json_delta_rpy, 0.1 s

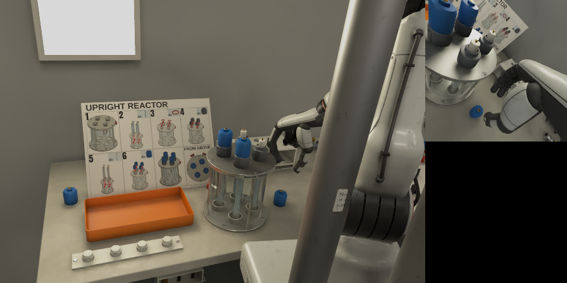R 483 -22 152, -1 1 -100, 79 61 0, 52, tips 22 30 176, 34 103 178, 9 103 178, -14 57 94, -30 55 85. Base. Camera -405 374 642, 89 -16 -42, -15 -99 7

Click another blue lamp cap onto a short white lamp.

{"arm": {"position": {"x": -0.4, "y": -0.2, "z": -20.7}}}
